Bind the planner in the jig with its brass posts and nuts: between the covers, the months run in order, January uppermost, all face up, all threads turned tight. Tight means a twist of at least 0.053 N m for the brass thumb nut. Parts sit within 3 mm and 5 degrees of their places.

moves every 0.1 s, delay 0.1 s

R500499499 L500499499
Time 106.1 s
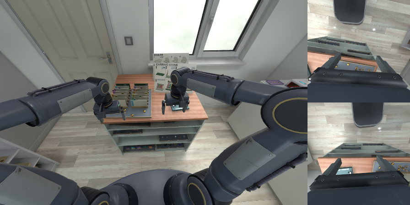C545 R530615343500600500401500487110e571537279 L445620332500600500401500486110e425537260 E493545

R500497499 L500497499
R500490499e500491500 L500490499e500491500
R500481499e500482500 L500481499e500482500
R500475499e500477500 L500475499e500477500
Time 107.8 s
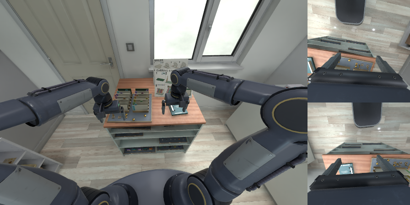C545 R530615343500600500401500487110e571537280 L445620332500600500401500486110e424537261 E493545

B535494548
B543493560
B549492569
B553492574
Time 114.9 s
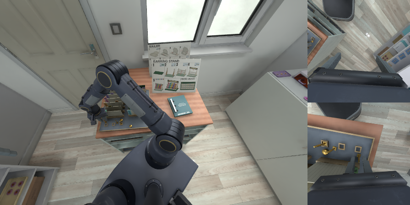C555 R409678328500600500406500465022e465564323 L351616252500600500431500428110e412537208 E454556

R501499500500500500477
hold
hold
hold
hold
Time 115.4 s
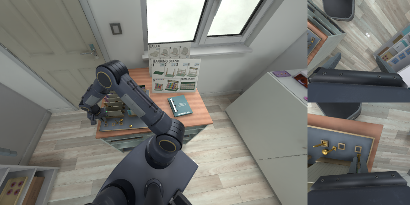C555 R409678329500600500406500465004e465564323 L351616252500600500431500428110e412537208 E454556

hold
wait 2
R502489499
R504480498
R516476494
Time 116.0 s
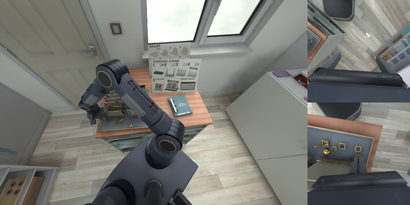C555 R410675328500600500406500466003e466563323 L351616252500600500431500428110e412537208 E454556

R530479489500499500500e524476499
R541482486500498500500
R549486484500498500500
R550488484500498499500
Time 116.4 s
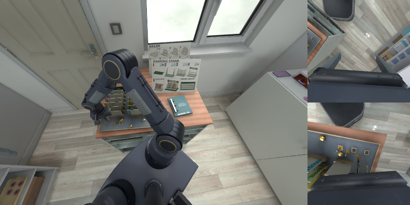C555 R422667324500600500407500464003e475553322 L351616252500600500431500428110e412537208 E454556

R551488484500498499500
R550489489500498500500
R551491494500498500500
R550493501499498499500
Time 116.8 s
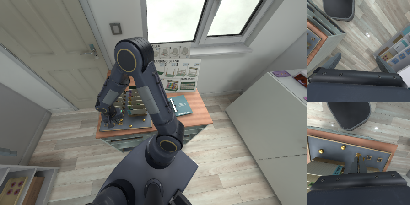C555 R443663319499600501408500461003e489543319 L350616252500600500431500428110e412537208 E454556

R549494506500498499500
R548495512500498500500
R547496517500498500500
R546498523500498499500
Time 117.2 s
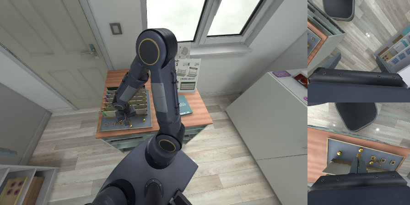C555 R461661321500600500409500459003e505537318 L350616253500600500431500428110e412537208 E454556

R546500527500498499500 L501499500
R547500530500498500500
R546500531500498500500
R545500530500498500500
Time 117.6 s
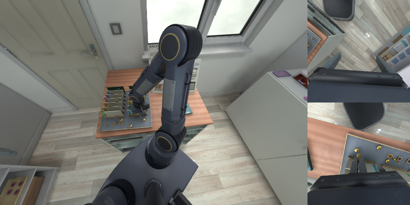C555 R483661334500600500410499456003e520536319 L350616253500600500431500428110e412537208 E454556

R545500530501498499500
R545500530501498499500
R545499530501497500500
R545499530
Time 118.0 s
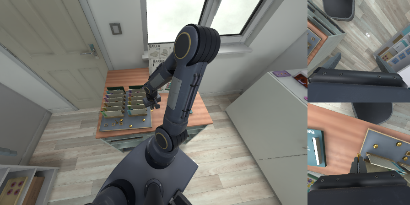C555 R501661347500600500412500453003e530536318 L350616253500600500431500428110e412537208 E454556

R545500531500498500500
R545500530500498499500
R546500530500497499500
R545500530
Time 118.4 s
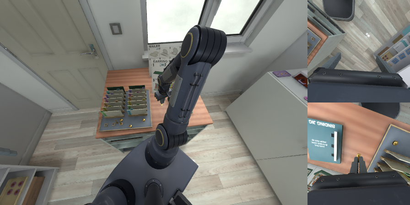C555 R518661358500600500413500451003e535537319 L350616253500600500431500428110e412537208 E454556

R544501529500498500500
R543502529501498500500
R539504526501498500500
R529509519
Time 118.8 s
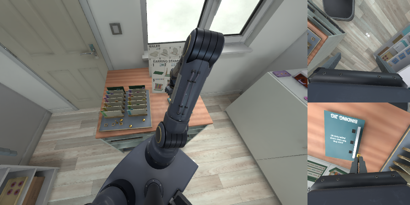C555 R538662372500600500415500448003e537540324 L350616253500600500431500428110e412537208 E454556

R519515511500499499500
R509521505500499499500
R503523501
R500519499
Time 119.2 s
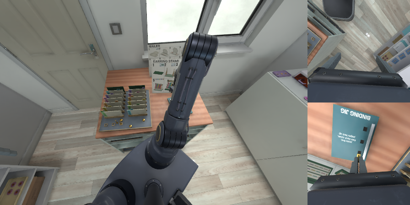C555 R545669377500600500415500447003e539545332 L350616253500600500431500428110e412537208 E454556

R500512499
R500505499
hold
hold
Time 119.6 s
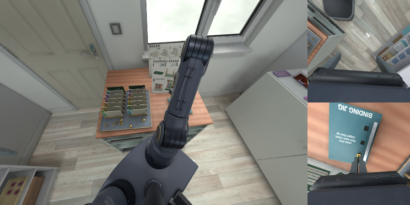C555 R545674377501600500415500447003e539549336 L350616253500600500431500428110e412537208 E454556

hold
hold
hold
R500500499
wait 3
R499501499
R498503499
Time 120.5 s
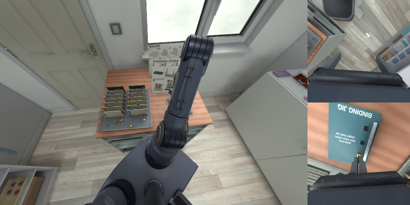C555 R545674377501600500415500447003e539549336 L350616253500600500431500428110e412537208 E454556

R499505499
R500506499
R500505499
R500503499
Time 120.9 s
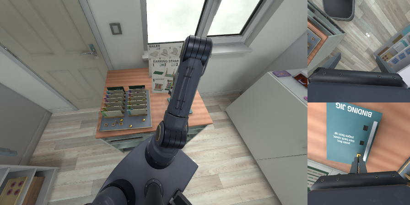C555 R544676377501600500415501447003e539550337 L350616253500600500431500428110e412537208 E454556

hold
hold
hold
R500499499500500501519
hold
